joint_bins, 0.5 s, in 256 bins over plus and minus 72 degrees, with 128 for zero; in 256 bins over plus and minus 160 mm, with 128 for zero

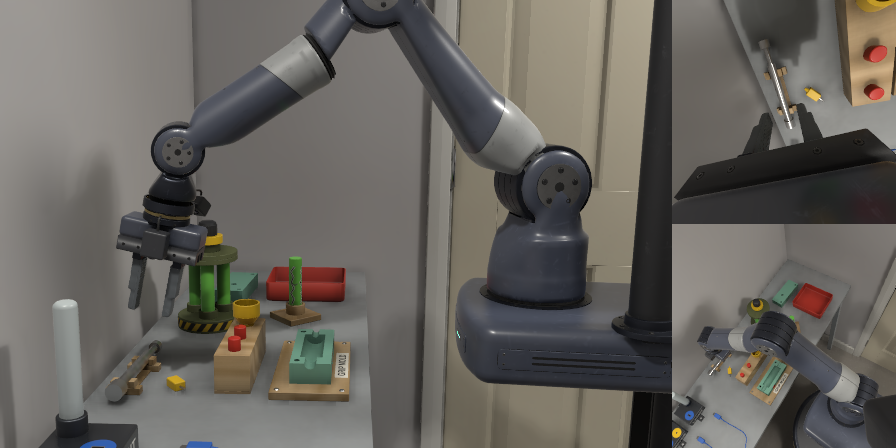R joints -15 50 74 -4 45 104, 610 143 118, 21 1 -98, -98 -7 -21, 38. Torso joints 532. Base. Camera 234 1063 402, 12 -98 -17, -99 -13 1

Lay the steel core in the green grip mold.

127 135 125 126 125 133 87 128 128 128 128
